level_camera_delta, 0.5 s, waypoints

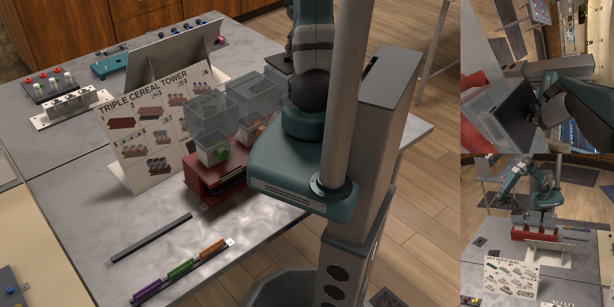R 156 661 1187, -46 82 -34, 61 1 -79, 2, tips 15 35 124, 16 59 125, 7 45 63. Base. Camera 1811, -3 66 75, 100 4 0

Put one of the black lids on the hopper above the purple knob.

R500510499500500501498t501512496i502488496m500500501 B500500500
